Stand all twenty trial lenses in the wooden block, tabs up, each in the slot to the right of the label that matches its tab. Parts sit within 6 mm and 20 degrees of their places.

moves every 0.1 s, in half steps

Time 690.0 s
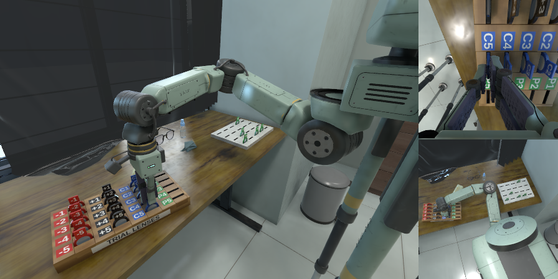C526 R463593350500600500439500579008e517524422

R500504500
hold
hold
hold
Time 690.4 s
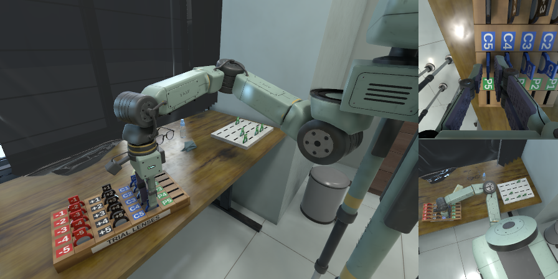C526 R463593350500600500439500579018e517525422

hold
hold
hold
hold
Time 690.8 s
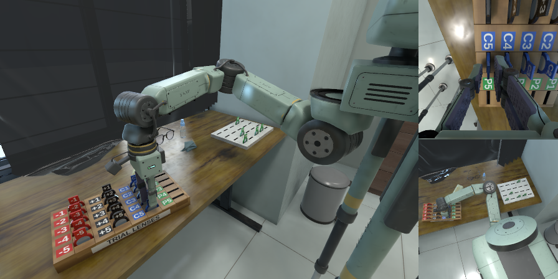C526 R463593350500600500439500579018e517525422

hold
hold
R504478507
R509458518
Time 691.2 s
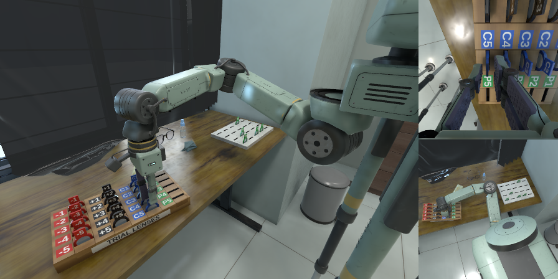C526 R464590351500600500439500579018e518524422

R529458546
R545470573500498500500
R555484588
R557494592500498500500
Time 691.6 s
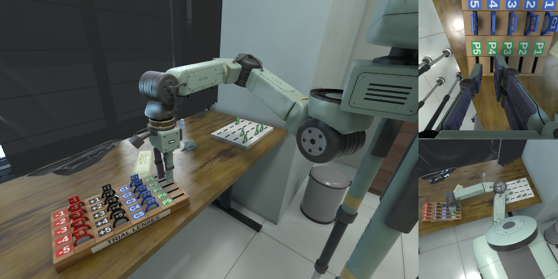C526 R474584367499600500438500578018e533521432

R558500594500496500500
R557500592501494497500
R558500594501494497500
R558500594502494499500e604522531
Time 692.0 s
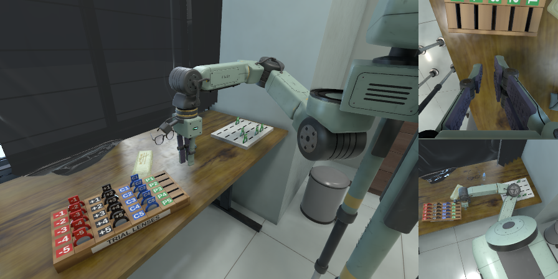C526 R487584388500600500435500576018e556524442

R556502593502492499500e601526524
R556502593501492497500
R557500592499492498500
R557500592500492500500
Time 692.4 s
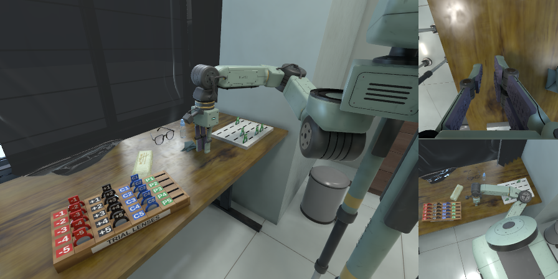C526 R500584408500600499430500571018e579529446

R558500594502492499500
R556500593502492499500
R557500595502492499500
R558500594502492499500
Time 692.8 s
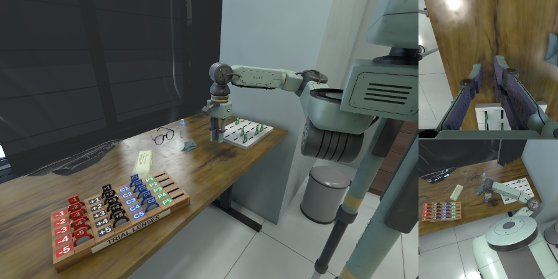C526 R512584429500600500426500567018e599534444

R557500592502494499500
R557500595502494499500
R557500595500494500500
R558500594500496500500e546484476
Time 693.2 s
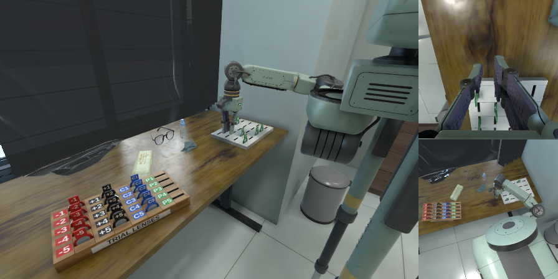C526 R525584450499600499423500564018e613538439

R557500592502498499500e542476476
R557498592502498499500e529490482
R556502593
R556506593
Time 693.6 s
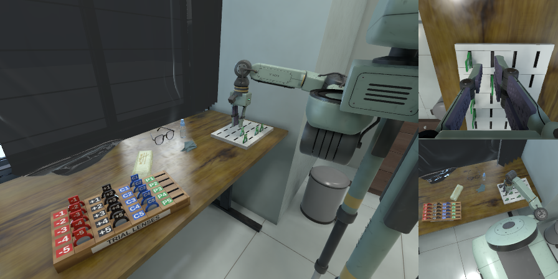C526 R536584468500600499422500563018e620536435

R548512579
R540518563
R524522542
R512524523
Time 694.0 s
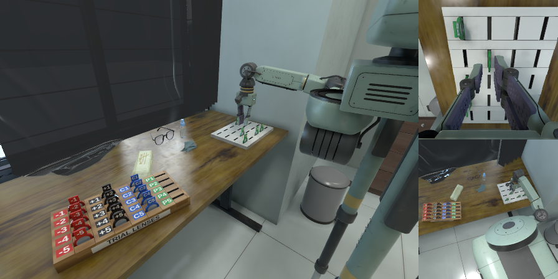C526 R545589482500600499422500563018e622539435

R502514508
hold
R499500498
hold
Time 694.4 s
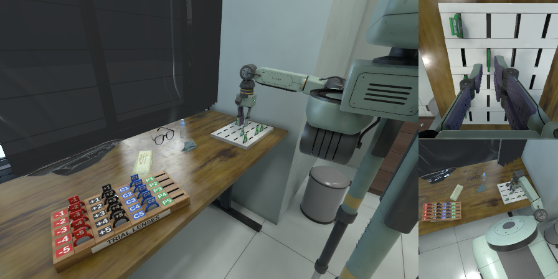C526 R546590483500600500422500563018e622540435

R500502500
R500512500
R499524498
R497528499
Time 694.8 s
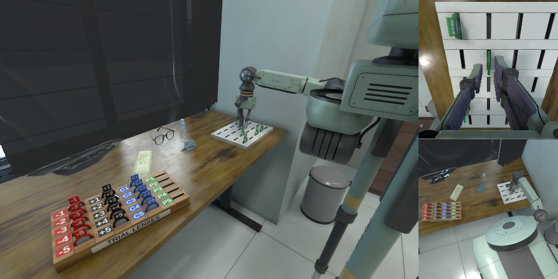C526 R546593483500600500422500563018e622541435

R498524501502500499482
R500514500
R502508499500500500500
hold
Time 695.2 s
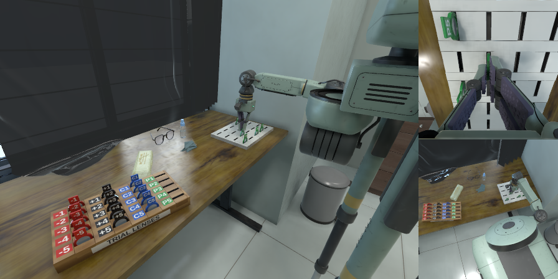C526 R545596483500600500422500563003e622542435

hold
R500480500
R499454498
R494428492
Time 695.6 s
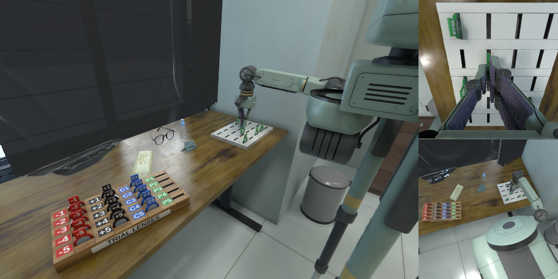C526 R545590482500600500422500563003e622540435

R484414482
R463424460
R446448440500502500500e476450501
R432472427500504500500e473446501
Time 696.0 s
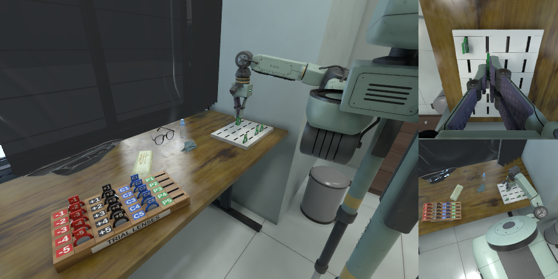C526 R536575472500600501423500564003e618530435

R430488422498504501500e467462506
R430498422498506501500
R430500422498508501500
R430500422498508501500
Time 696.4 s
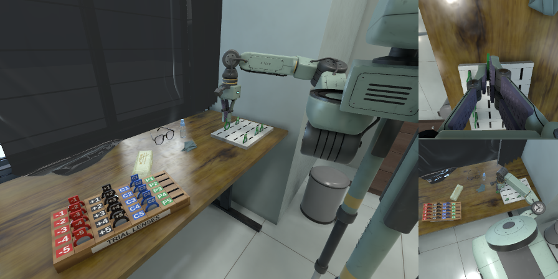C526 R521574455500600501426500567003e610523437

R430500422498508501500e446500522
R430500422498510501500e439500521
R429502420500510500500
R430502422500510500500
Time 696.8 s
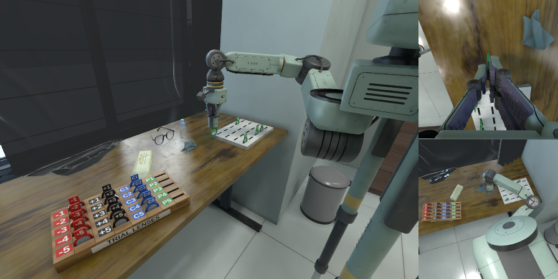C526 R505575437501600501431500573003e597521441

R430500422499508503500
R430500424499508503500
R428500423498508501500
R427500421500508500500e409500503
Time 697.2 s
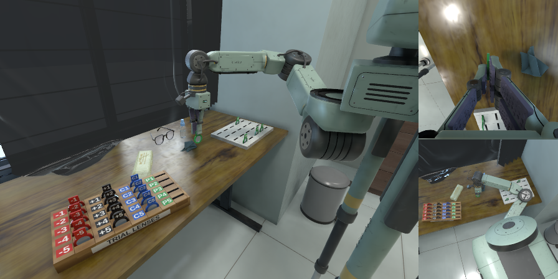C526 R489575420501600500436500577003e579517442

R430500424500506500500
R432500423
R430500422499502503500e404522494
R430500422e404528489
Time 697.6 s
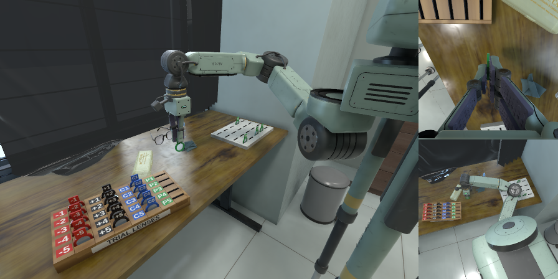C526 R474575403500600500438500579003e558519441

R432504427
R441506436
R452508448
R467510463
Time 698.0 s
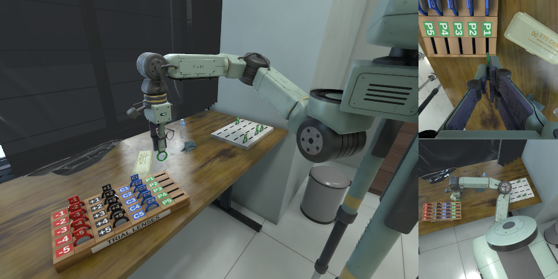C526 R462576391500600500438500579003e541520436

R479512477500500500500
R493508490
hold
R500500500
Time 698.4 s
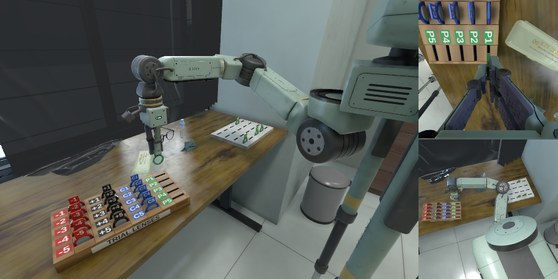C526 R460577388500600500438500579003e537521434

hold
R500504500
R500520500
R500538500
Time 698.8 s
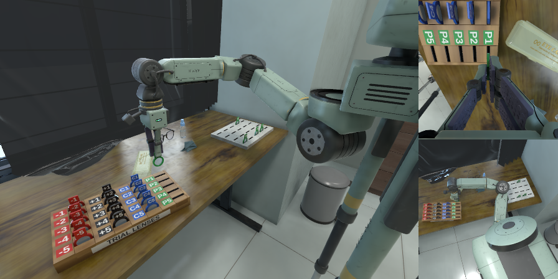C526 R460581387500600500438500579003e537521434

R500548500
R500544500
R500538500
R500532500
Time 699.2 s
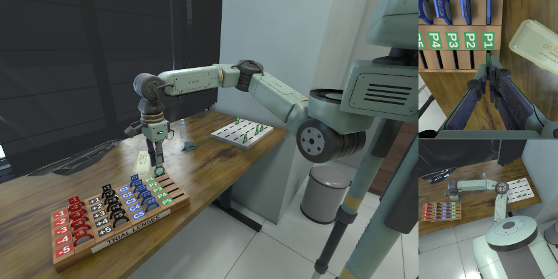C526 R460590387500600500438500579003e536526435

R500524500
R500518500500500500512
R500510500
hold
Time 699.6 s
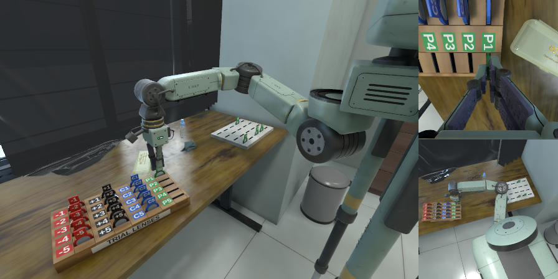C526 R460593387500600500438500578003e536528436

hold
hold
hold
hold
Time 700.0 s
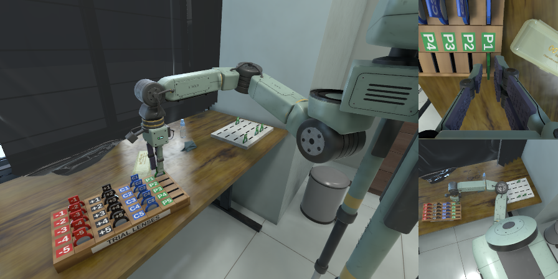C526 R460593388500600500438500579018e536528436

hold
hold
hold
hold
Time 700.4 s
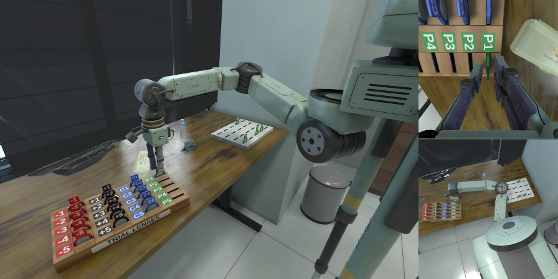C526 R460593388500600500438500579018e536528436

hold
hold
hold
hold
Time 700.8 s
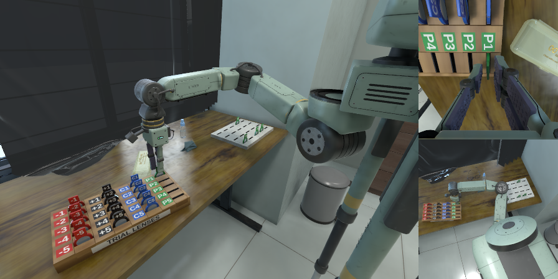C526 R460593388500600500438500579018e536528436

R501496502
R504478507
R511460517
R529460546
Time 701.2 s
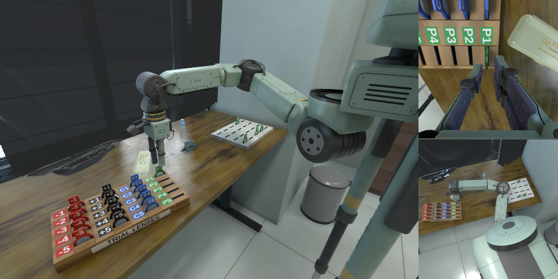C526 R462587390500600500438500578018e538526436

R546470575
R556484590500498500500
R558494594
R559500595500496500500
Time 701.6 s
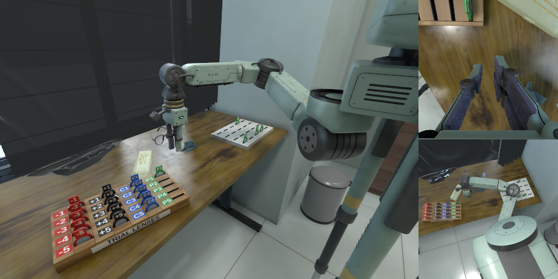C526 R472584408500600500437500578018e556525442

R559502595499494498500
R558500594499494498500
R559500595500494500500
R561500594502494499500
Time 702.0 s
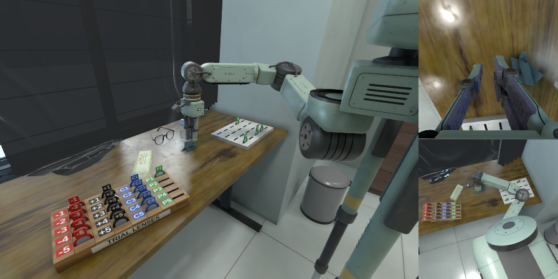C526 R487584431499600499433500575018e575528445

R561500594502492499500
R559500595502492499500
R558500594500492500500
R558500594500492500500
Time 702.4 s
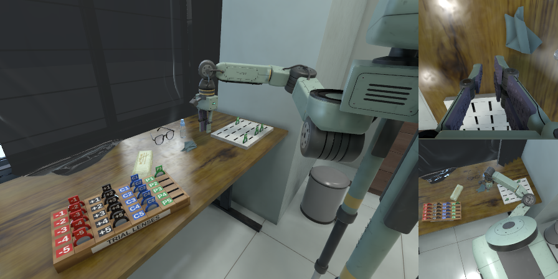C526 R500584452499600499429500570018e589530445

R558500594502492499500
R558500594502492499500
R558500594502492499500
R559500595502494499500
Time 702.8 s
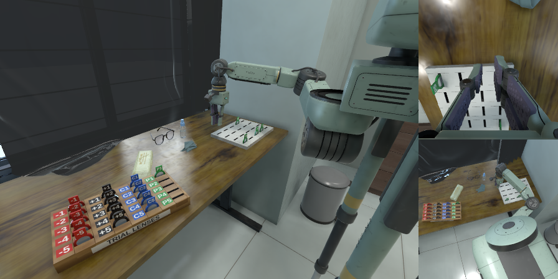C526 R513584473500600500425500566018e598533444

R558500594502494499500
R558500594500494500500
R559500595500496500500
R557500595502498499500
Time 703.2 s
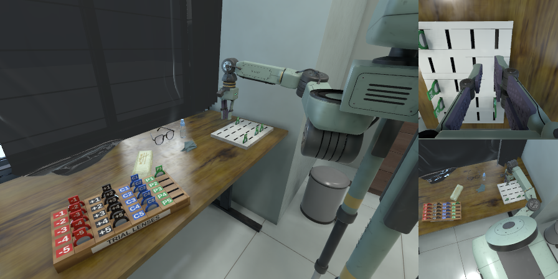C526 R527584494500600499423500563018e601534443

R557500595
R557502592
R557504592
R548510583
